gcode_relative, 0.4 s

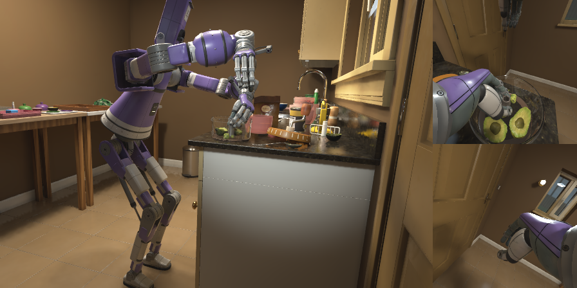R 647 -450 1114, 20 -31 -93, 11 -94 34, 18, tips 15 30 125, 21 63 125, 4 64 125, -12 64 122. L 533 -233 972, -41 -40 -82, -69 72 0, 16, tips 15 -30 124, 23 -59 125, 6 -63 125, -10 -40 63. Base. Camera 839 -1285 1099, -32 93 -19, 94 34 4

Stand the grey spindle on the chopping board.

T2 G91 G1 X0.0 Y-0.1 Z4.5 A0.0 B0.0 C0.0 S0.5
T2 M100 (thumb) 0.4 -1.7 -0.7
T2 M100 (index) 0.5 1.2 -0.3
T2 M100 (middle) 0.1 1.3 -0.4
T2 M100 (ring) 0.0 0.0 -2.8
